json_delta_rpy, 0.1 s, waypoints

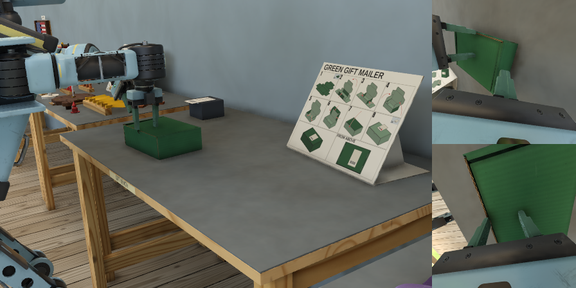R 500 4 89, -5 0 -100, 100 4 -5, 60. L 515 168 116, 2 -61 -79, -3 79 -61, 0. Base. Camera -156 -1509 473, 50 82 -28, 84 -54 -6

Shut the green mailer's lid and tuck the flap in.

{"right": {"position": {"x": 0.2, "y": 0.0, "z": -1.0}, "rotation": {"roll": -0.1, "pitch": 0.3, "yaw": 0.0}}, "left": {"position": {"x": 4.2, "y": 2.6, "z": -1.0}, "rotation": {"roll": 1.2, "pitch": -1.7, "yaw": -1.0}, "grip": 0.31}, "base": {"forward": 0.0, "left": -0.4, "turn_left": 0.0}}
